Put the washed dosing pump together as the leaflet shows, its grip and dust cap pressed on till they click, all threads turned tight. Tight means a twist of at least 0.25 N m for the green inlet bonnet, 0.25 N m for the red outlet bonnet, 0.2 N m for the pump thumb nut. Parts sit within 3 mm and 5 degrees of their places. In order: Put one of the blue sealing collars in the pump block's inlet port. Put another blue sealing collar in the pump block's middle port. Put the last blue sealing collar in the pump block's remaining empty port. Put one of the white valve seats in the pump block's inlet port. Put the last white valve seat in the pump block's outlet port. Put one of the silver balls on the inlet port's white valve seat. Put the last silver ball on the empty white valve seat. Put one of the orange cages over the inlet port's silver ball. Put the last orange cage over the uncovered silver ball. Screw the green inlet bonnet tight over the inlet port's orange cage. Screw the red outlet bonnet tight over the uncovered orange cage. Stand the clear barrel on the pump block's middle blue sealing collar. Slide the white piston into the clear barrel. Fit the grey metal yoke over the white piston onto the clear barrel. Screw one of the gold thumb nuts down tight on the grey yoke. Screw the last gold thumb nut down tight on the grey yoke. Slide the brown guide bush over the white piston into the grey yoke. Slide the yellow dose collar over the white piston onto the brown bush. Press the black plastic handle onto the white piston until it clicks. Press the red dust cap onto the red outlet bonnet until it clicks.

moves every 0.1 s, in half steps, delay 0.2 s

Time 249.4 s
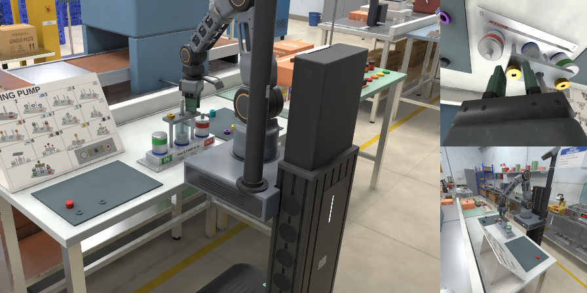C525 R482642635500600500476500403033e525539585

R516436529500490500500
R530464553500478500509
R543488581500466500500
R557498601500456500500
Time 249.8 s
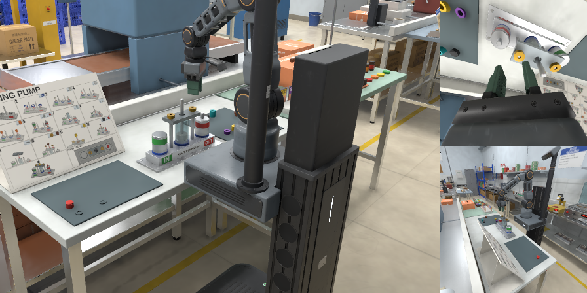C525 R486629641499600501484500401033e530538581

R562502610502448499500
R562502612502444499500
R562508612502442499500
R563518614502440499500
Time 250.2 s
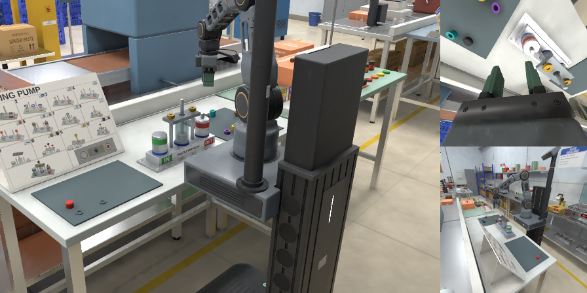C525 R498628664499600500521500402042e527540594

R562542610502438499500
R559564607502438499500
R556580602502440499500
R553590599502440499500
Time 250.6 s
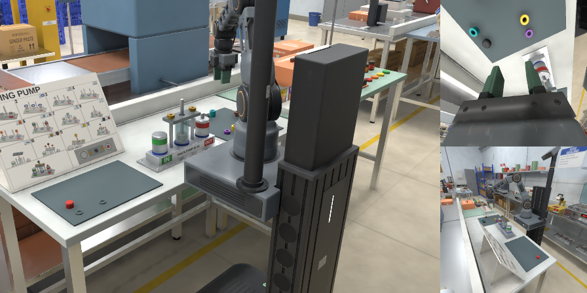C525 R511636688499600500562500421042e526548614

R553592596503442500500
R552594595503442500500
R545594582502446499500
R536592569502454499500
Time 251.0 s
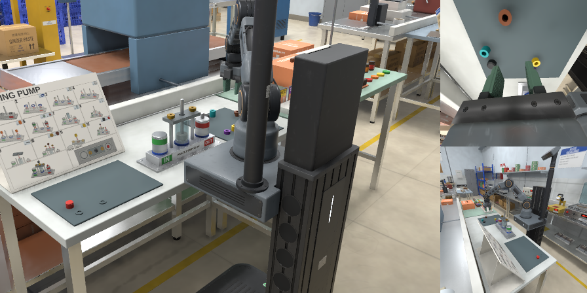C525 R523655708499600500589501455042e529565634

R523572543502472499500
R511548520502486499500
R501522504
R498508501
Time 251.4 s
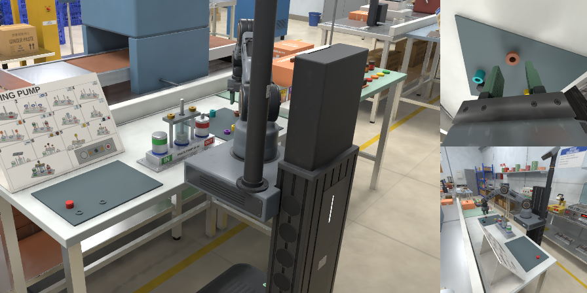C525 R528670718500600500597500476042e531580644

hold
hold
hold
R498516501
R497532500
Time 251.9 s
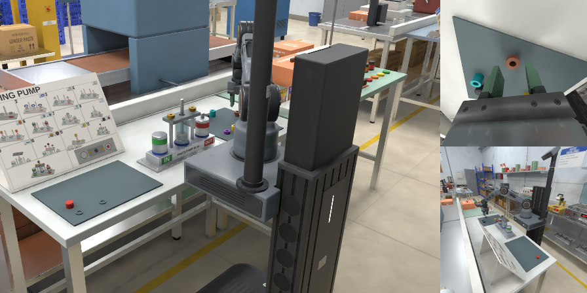C525 R528671719500600500597500477042e531580644

R497538500498500501500
R497534500
R500522500
hold
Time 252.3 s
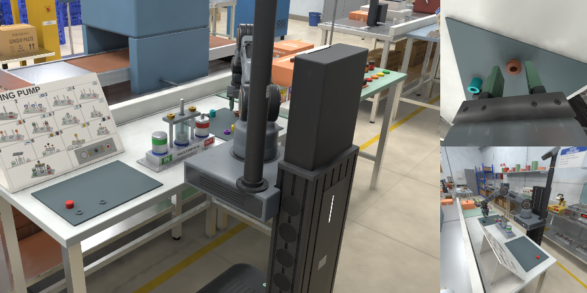C525 R528677719500600500597500477042e531585646

hold
R500500500500500500476
R500500500
hold
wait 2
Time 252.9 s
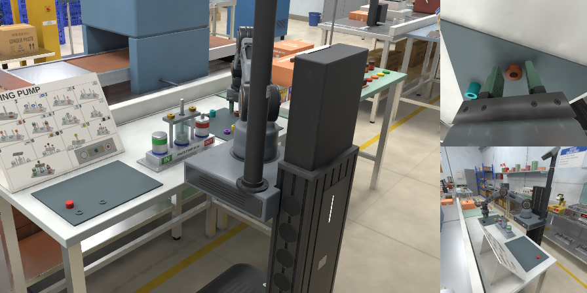C525 R528679719500600500597500477042e531585647

hold
hold
hold
hold
